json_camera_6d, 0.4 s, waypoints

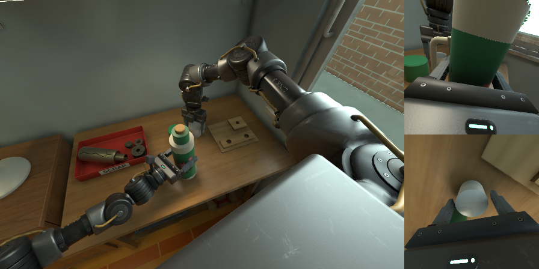R -38 -35 835, 0 65 76, 89 35 -30, 82. L -60 70 634, 70 -55 46, 71 53 -46, 82. Base. Camera 658, 0 -65 -76
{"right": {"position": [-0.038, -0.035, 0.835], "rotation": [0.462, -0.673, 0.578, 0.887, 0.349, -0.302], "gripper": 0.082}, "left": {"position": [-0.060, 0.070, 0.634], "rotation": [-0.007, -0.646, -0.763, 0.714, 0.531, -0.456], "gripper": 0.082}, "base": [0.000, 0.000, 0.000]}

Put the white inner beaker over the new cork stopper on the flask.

{"right": {"position": [-0.038, -0.034, 0.836], "rotation": [0.461, -0.674, 0.578, 0.888, 0.349, -0.300], "gripper": 0.058}, "left": {"position": [-0.060, 0.069, 0.634], "rotation": [-0.007, -0.646, -0.763, 0.714, 0.531, -0.456], "gripper": 0.072}, "base": [0.000, 0.000, 0.000]}
